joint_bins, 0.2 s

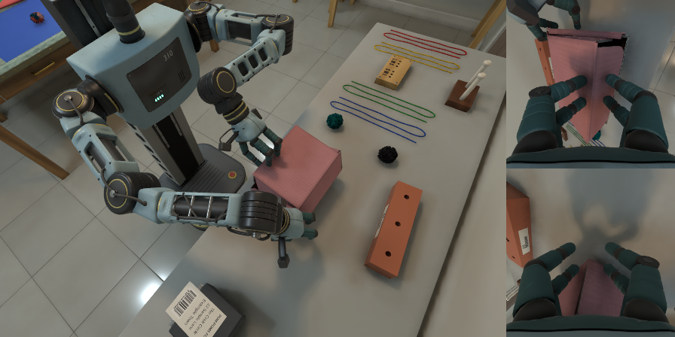R joints 76 19 -55 53 72 -83 171, 663 -126 61, 25 34 -91, -76 -51 -40, 40, tips 19 -28 131, 19 28 131, -19 28 131, -19 -26 131. L joints 93 12 -80 100 -123 97 -96, 513 -30 142, 62 0 -79, -79 -2 -62, 24, tips 19 28 131, 19 -12 126, -19 -14 126, -19 28 131. Torso joints 552. Base. Camera 719 -317 688, -35 37 -86, 80 59 -7

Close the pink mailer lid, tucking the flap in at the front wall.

128 128 128 129 128 128 128 92 128 128 128 128 128 128 128 128 128 128 127 128 129 128 129 128 129 129 128 27 128 128 128 128 124 131 128 124 131 128 128 128 128 128 128 128
